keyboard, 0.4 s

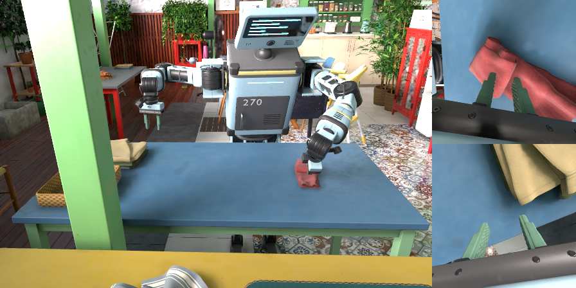R -316 534 1526, -1 100 -1, -96 0 27, 52. L 381 621 1226, 6 77 64, -7 64 -76, 29. Base. Camera 663, -1 38 92, 100 2 0

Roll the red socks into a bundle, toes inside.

L> r13 s8 k4 j1
